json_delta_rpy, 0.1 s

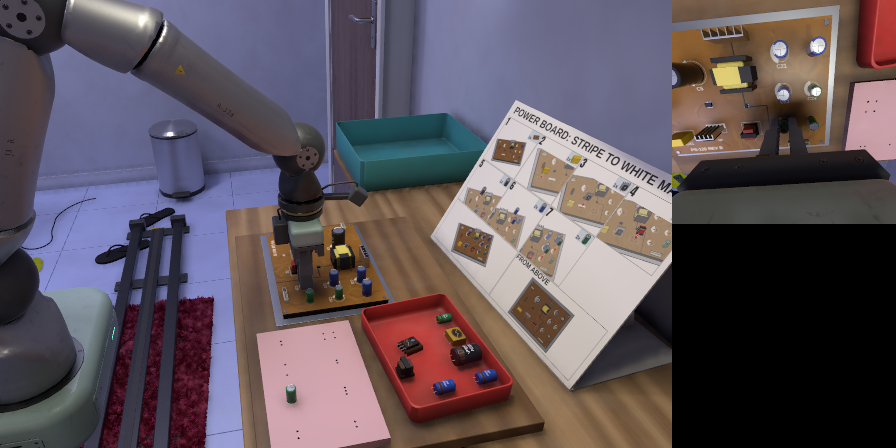R 476 32 48, 0 0 -100, 0 -100 0, 12. Base. Camera 381 -693 561, 17 85 -49, 98 -21 -1

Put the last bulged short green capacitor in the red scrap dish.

{"arm": {"position": {"x": 0.0, "y": 0.0, "z": 3.5}, "grip": 0.09}}
